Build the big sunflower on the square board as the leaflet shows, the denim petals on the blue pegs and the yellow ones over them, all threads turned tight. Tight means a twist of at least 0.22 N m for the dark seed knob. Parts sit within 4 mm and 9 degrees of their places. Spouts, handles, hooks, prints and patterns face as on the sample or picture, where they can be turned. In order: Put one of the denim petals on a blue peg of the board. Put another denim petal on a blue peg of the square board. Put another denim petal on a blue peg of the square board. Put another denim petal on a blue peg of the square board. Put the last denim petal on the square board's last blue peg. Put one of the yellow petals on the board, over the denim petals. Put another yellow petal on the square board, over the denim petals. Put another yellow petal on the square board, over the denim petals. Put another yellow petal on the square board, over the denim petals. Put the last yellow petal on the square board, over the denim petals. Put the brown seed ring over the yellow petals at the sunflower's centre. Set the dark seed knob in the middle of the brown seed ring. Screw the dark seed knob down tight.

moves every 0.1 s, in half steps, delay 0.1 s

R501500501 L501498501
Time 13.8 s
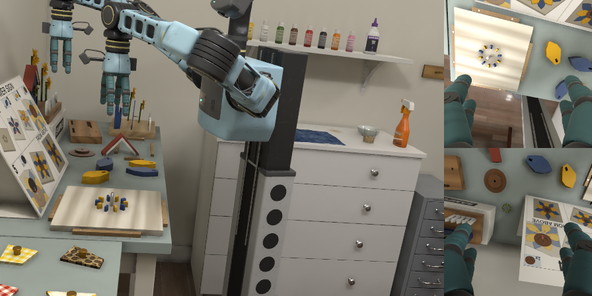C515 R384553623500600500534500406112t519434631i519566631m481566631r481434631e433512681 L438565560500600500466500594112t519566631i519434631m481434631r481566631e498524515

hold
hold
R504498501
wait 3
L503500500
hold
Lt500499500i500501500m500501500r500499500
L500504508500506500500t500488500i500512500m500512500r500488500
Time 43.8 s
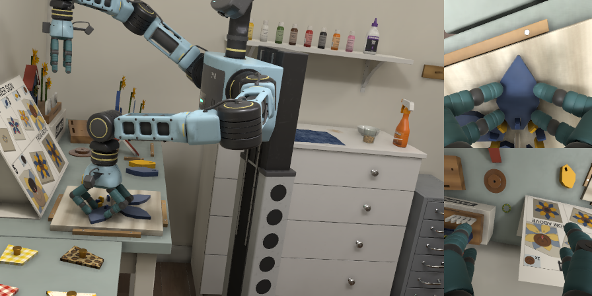C515 R385553623500600500534500406112t519434631i519566631m481566631r481434631e433512681 L442624520500600500402500518031t519524610i519476610m481476610r481523610e516556502

L501500501
Li500498500m500498500
L501496501t500504503i500496503m500496503r500504503
L503480503t500504504i500496504m500496504r500504504
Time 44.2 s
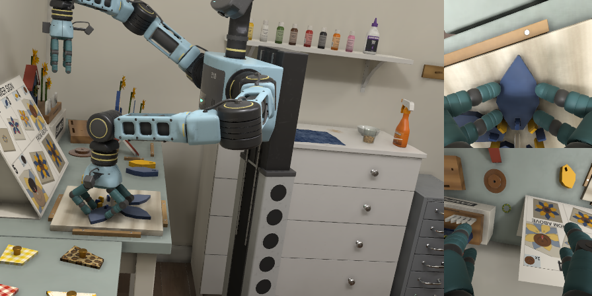C515 R385553623500600500534500406112t519434631i519566631m481566631r481434631e433512681 L442625520500600500402500518036t519526610i519474610m481474610r481526610e516556502

L503460508500502500500
L506440537500514500500
L509428568500526500500
L512434599500538500500
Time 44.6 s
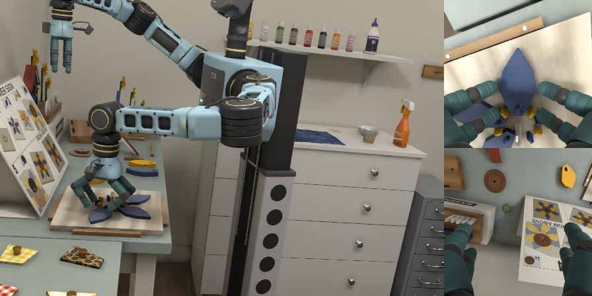C515 R385553623500600500534500406112t519434631i519566631m481566631r481434631e433512681 L443618522499600500402500522043t519529614i519470614m481470614r481530614e517555502

L514450617500546500500
L516468627500550500500
L516480630501550499500
L517490631501550499500
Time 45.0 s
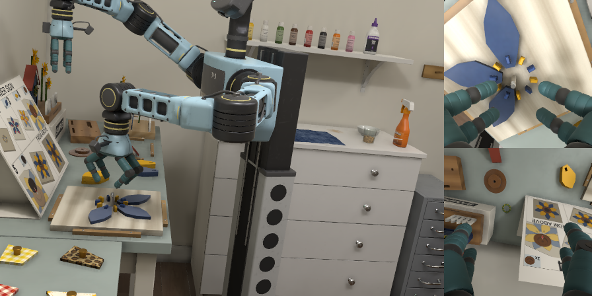C515 R385553623500600500534500406112t519434631i519566631m481566631r481434631e433512681 L444610541499600499411499545043t519529614i519470614m481470614r481530614e513553503

L517494631501550499500
L517496631501552499500
L519498630501552499500
L519498630500552500500
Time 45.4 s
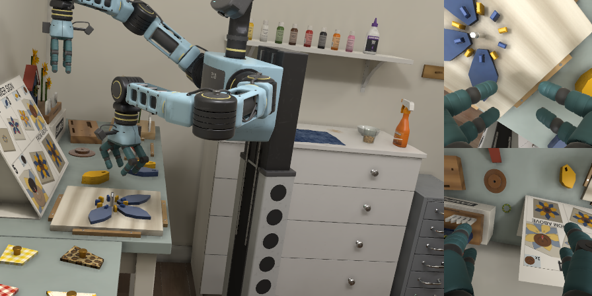C515 R385553623500600500534500406112t519434631i519566631m481566631r481434631e433512681 L447609562500600500427500569043t519529614i519470614m481470614r481530614e502554507

L519500630500550500500
L519502630501550501500
L519504630503550500500
L519508630503550500500
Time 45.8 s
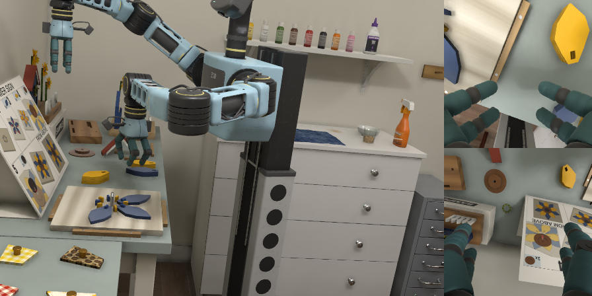C515 R385553623500600500534500406112t519434631i519566631m481566631r481434631e433512681 L449609583500600499450500586043t519529614i519470614m481470614r481530614e489555515

L517512628501550499500
L517522626501550499500
L516530619501546501500
L514538592501536501500
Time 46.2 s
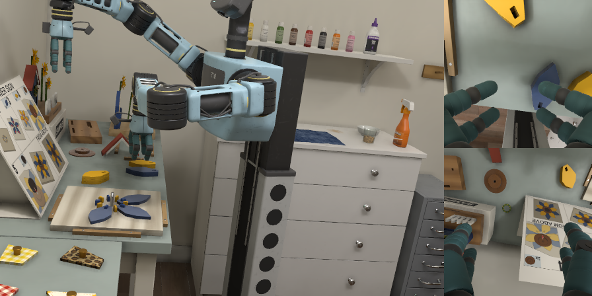C515 R385553623500600500534500406112t519434631i519566631m481566631r481434631e433512681 L452613606500600499479501598043t519529614i519470614m481470614r481530614e473557533

L511540564501524501500
L506530531503514500500
hold
L503506503
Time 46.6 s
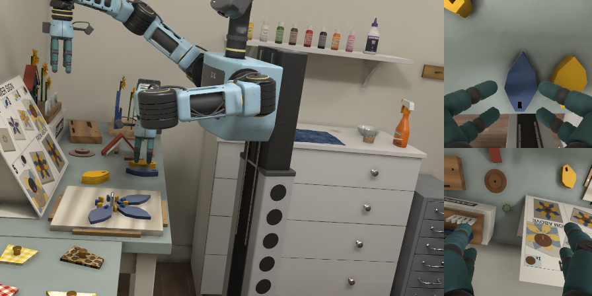C515 R385553623500600500534500406112t519434631i519566631m481566631r481434631e433512681 L453618614500600500490501599043t519529614i519470614m481470614r481530614e469560539

L503502500501500501500
L503500500
hold
L501506501
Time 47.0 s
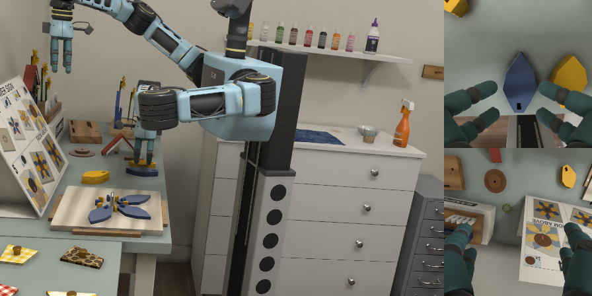C515 R385553623500600500534500406112t519434631i519566631m481566631r481434631e433512681 L453618614500600500490500600043t519529614i519470614m481470614r481530614e469560539

L503520503500502500500
L504534504
L504542504
L503538503
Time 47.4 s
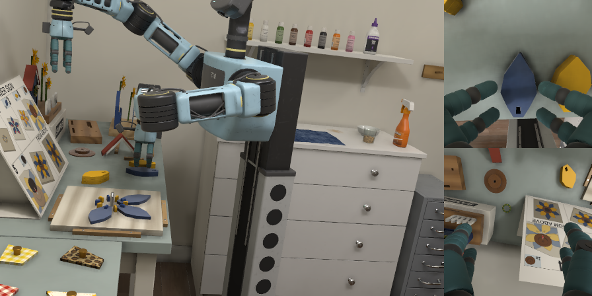C515 R385553623500600500534500406112t519434631i519566631m481566631r481434631e433512681 L453622614500600500491500600043t519529614i519470614m481470614r481530614e469562540

L503528500
L503518500t500491495i500509495m500509495r500491495
hold
hold
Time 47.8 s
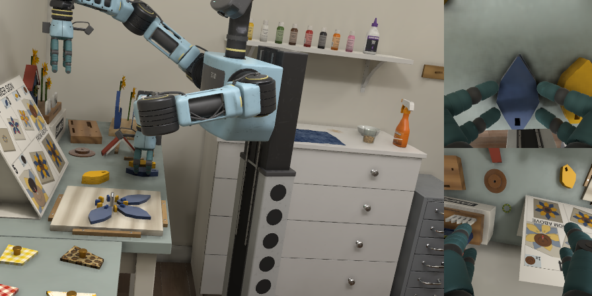C515 R385553623500600500534500406112t519434631i519566631m481566631r481434631e433512681 L453627615500600500491500600032t519523610i519475611m481475611r481525611e470564540

Lt500503500i500499500m500499500r500501500
Lt500501500i500501500m500501500r500500501
Lt500499499i500503499m500503499r500497499
Lt500494497i500507496m500507496r500493496
Lt500493496i500508495m500508495r500492495
L503500500
Lt500494497
hold
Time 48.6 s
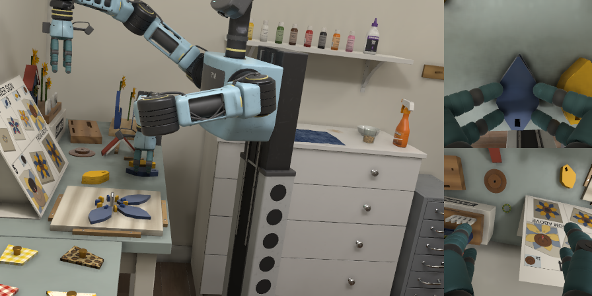C515 R385553623500600500534500406112t519434631i519566631m481566631r481434631e433512681 L454627615500600500491500600030t519523609i519476610m481476610r481523610e470564540

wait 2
L501494499
L501478499
L498456490
L491434469
L482422441
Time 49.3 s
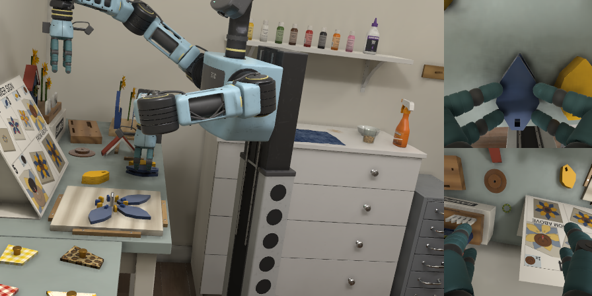C515 R385553623500600500534500406112t519434631i519566631m481566631r481434631e433512681 L453623614500600500491500600030t519523609i519476610m481476610r481523610e470561539

L473428410500498500500
L468444387
L463462375
L462476368499498499500
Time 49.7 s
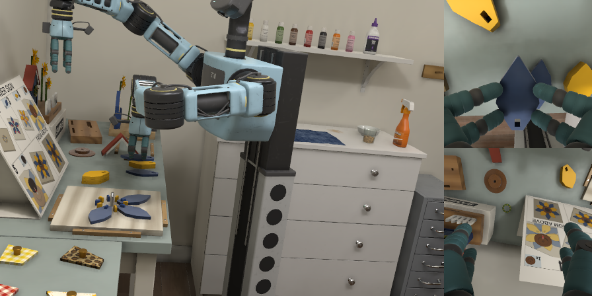C515 R385553623500600500534500406112t519434631i519566631m481566631r481434631e433512681 L449612600500600501491499600030t519523609i519476610m481476610r481523610e477556526

L460486366497498500500
L460492363497496500500
L459496365
L462498365
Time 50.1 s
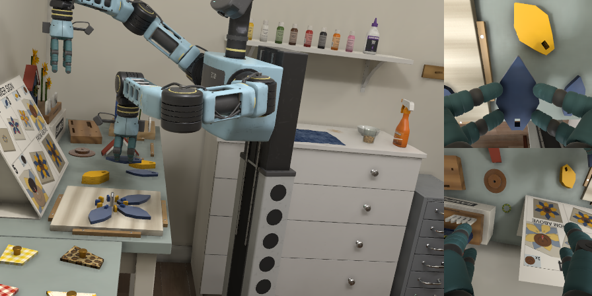C515 R385553623500600500534500406112t519434631i519566631m481566631r481434631e433512681 L442609578500600501489499599030t519523609i519476610m481476610r481523610e489554515

L460502366499498501500
L460504366
L460508366499498501500
L460514369497496500500
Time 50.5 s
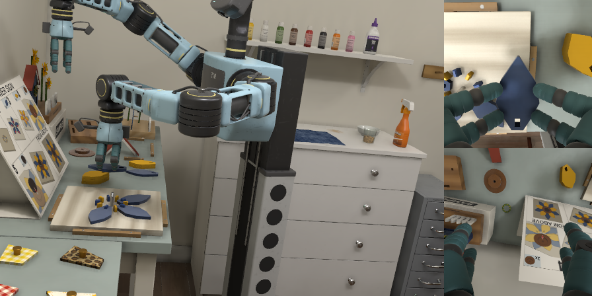C515 R385553623500600500534500406112t519434631i519566631m481566631r481434631e433512681 L436610559500600501488499599030t519523609i519476610m481476610r481523610e496554510

L465528379
L471540399
L481550434
L491550469
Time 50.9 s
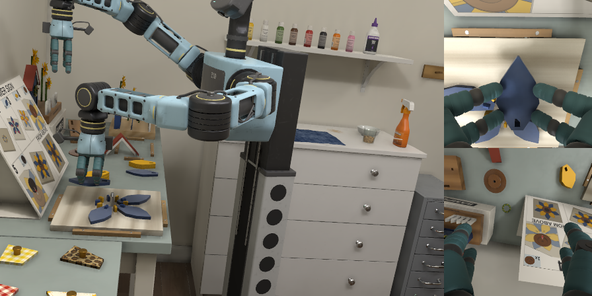C515 R385553623500600500534500406112t519434631i519566631m481566631r481434631e433512681 L429614537501600501487499599030t519523609i519476610m481476610r481523610e500556508

L497536492499500501500
hold
hold
hold
